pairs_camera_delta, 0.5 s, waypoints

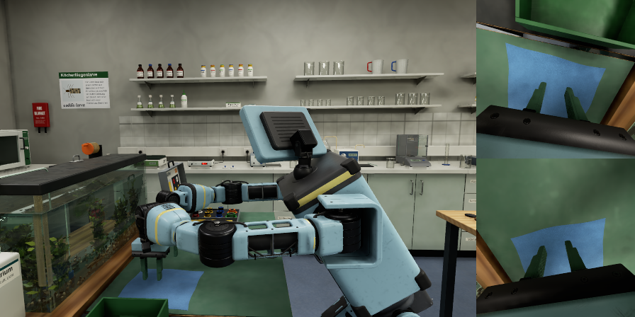R -264 364 1180, 1 99 11, 99 0 -10, 37. L -282 385 1004, 1 99 12, -100 0 10, 37. Base. Camera 579, -1 -99 -12

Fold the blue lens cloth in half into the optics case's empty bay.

R: position x=-10 y=+67 z=-4 rotation rx=+0.1 ry=+1.2 rz=+0.2 | L: position x=-11 y=+67 z=-4 rotation rx=+0.0 ry=+0.4 rz=+0.2 | base forward=+0 left=+0 turn_left=+0.0
